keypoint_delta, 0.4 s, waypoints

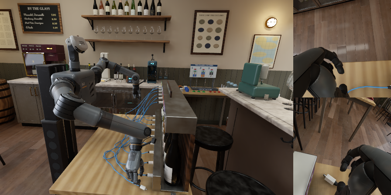R -21 587 603, 24 97 0, -38 10 -92, 11, tips 17 27 108, 26 66 109, 6 43 75, -13 40 66. L -62 453 1475, 32 80 -50, 36 -60 -72, 11, tips 17 -27 108, 26 -66 109, 6 -44 75, -13 -40 67. Base. Camera 636, 1 28 96, 100 -2 0

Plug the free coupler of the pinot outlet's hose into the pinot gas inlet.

R500524502503498503499500495t500499500i500501500m500500500r500500500 L499500500501499500501499500i500500500m500500500r500500500 B500500500
